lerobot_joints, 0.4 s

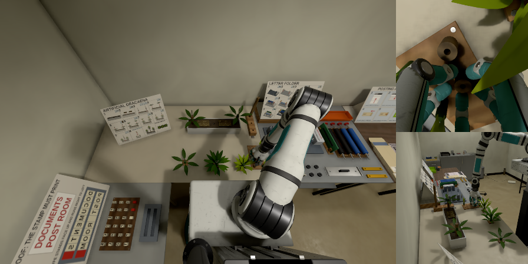R joints 31 68 104 0 8 -38, 433 -227 33, 0 0 -100, 99 11 0, 28, tips 0 -22 147, 21 -7 146, 13 18 147, -13 17 147, -21 -7 146. Torso joints 866. Base. Head 0 57. Camera 12 185 1049, 54 0 -84, 0 -100 0
{"j1.pos": 31.4, "j2.pos": 67.9, "j3.pos": 104.2, "j4.pos": 0.1, "j5.pos": 8.0, "j6.pos": -37.9, "grip.pos": 18, "thumb_x.pos": 0.0, "thumb_y.pos": -22.1, "thumb_z.pos": 146.9, "index_x.pos": 20.8, "index_y.pos": -6.8, "index_z.pos": 146.2, "middle_x.pos": 13.1, "middle_y.pos": 17.6, "middle_z.pos": 146.7, "ring_x.pos": -12.7, "ring_y.pos": 17.4, "ring_z.pos": 146.8, "little_x.pos": -20.5, "little_y.pos": -6.7, "little_z.pos": 146.4, "t1.pos": 865.9, "forward.pos": 0.0, "left.pos": 0.0, "turn_left.pos": 0.0, "pan.pos": 0.0, "tilt.pos": 57.3}

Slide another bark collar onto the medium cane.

{"j1.pos": 31.4, "j2.pos": 67.9, "j3.pos": 104.3, "j4.pos": 0.1, "j5.pos": 7.9, "j6.pos": -37.9, "grip.pos": 8, "thumb_x.pos": 0.0, "thumb_y.pos": -14.7, "thumb_z.pos": 146.5, "index_x.pos": 14.7, "index_y.pos": -4.7, "index_z.pos": 146.4, "middle_x.pos": 9.2, "middle_y.pos": 12.5, "middle_z.pos": 146.3, "ring_x.pos": -8.9, "ring_y.pos": 11.3, "ring_z.pos": 146.4, "little_x.pos": -13.7, "little_y.pos": -4.1, "little_z.pos": 146.5, "t1.pos": 865.9, "forward.pos": -0.1, "left.pos": 0.0, "turn_left.pos": 0.0, "pan.pos": 0.0, "tilt.pos": 57.3}
